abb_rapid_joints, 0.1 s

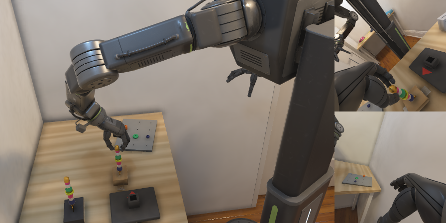R joints -46 14 4 131 61 -37 -32, 280 -142 206, 19 47 -86, 91 25 34, 81, tips 13 -10 103, 18 89 104, 3 90 105, -11 90 102, -24 88 86. L joints 66 66 -112 79 126 -64 -133, 338 380 143, 0 1 -100, 59 81 0, 20, tips 12 -23 104, 20 -56 105, 5 -56 105, -9 -35 49, -19 -34 44. Torso joints 903. Base. Camera -451 785 882, 65 -51 -57, -62 -78 -1
T_ROB_R: MoveAbsJ [-46.0,14.0,3.8,130.7,60.6,-37.4,-31.8], vmax, fine, tool0;
T_ROB_R: g_MoveTo 80.6;
T_ROB_R: Set_thumb [12.6,-10.4,103.3];
T_ROB_R: Set_index [17.7,89.0,104.3];
T_ROB_R: Set_middle [3.3,89.6,105.3];
T_ROB_R: Set_ring [-10.5,89.9,102.2];
T_ROB_R: Set_little [-23.6,87.9,85.7];
T_ROB_L: MoveAbsJ [65.5,65.6,-112.5,79.0,125.8,-64.3,-132.7], vmax, fine, tool0;
T_ROB_L: g_MoveTo 20.0;
T_ROB_L: Set_thumb [12.4,-23.4,104.3];
T_ROB_L: Set_index [19.6,-56.4,105.4];
T_ROB_L: Set_middle [5.1,-55.7,105.2];
T_ROB_L: Set_ring [-8.8,-35.1,48.6];
T_ROB_L: Set_little [-18.5,-33.9,44.2];
Set_torso [903.2];
Set_base [0.0,0.0,0.0];

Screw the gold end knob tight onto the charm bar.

T_ROB_R: MoveAbsJ [-46.1,13.9,3.9,130.9,60.4,-37.6,-31.6], vmax, fine, tool0;
T_ROB_R: Set_thumb [12.5,-10.3,103.3];
T_ROB_L: MoveAbsJ [60.8,75.8,-110.6,87.2,139.8,-42.2,-114.2], vmax, fine, tool0;
T_ROB_L: g_MoveTo 20.9;
T_ROB_L: Set_thumb [12.5,-23.5,104.3];
T_ROB_L: Set_index [19.6,-56.5,105.4];
T_ROB_L: Set_middle [5.1,-55.8,105.2];
T_ROB_L: Set_ring [-8.8,-34.3,52.3];
T_ROB_L: Set_little [-17.4,-33.6,47.1];
Set_torso [902.4];
Set_base [-0.2,0.0,0.0];
